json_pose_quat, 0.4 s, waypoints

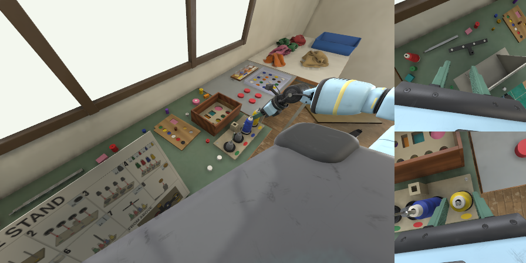R 444 -573 881, 48 13 -87, 27 -96 1, 52. L 416 345 1124, 46 -21 -86, -42 -91 0, 42. Base. Head -30 50. Camera 153 -39 1362, 56 -32 -77, -50 -87 0
{"right": {"position": [0.444, -0.573, 0.881], "rotation": [0.032, -0.957, -0.134, -0.254], "gripper": 0.052}, "left": {"position": [0.416, 0.345, 1.124], "rotation": [0.056, 0.941, -0.210, 0.258], "gripper": 0.042}, "base": [0.000, 0.000, 0.000], "head": [-0.525, 0.873]}

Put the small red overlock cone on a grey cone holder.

{"right": {"position": [0.443, -0.560, 0.942], "rotation": [0.033, -0.957, -0.138, -0.254]}, "left": {"position": [0.443, 0.390, 1.085], "rotation": [0.036, 0.955, -0.139, 0.261], "gripper": 0.062}}
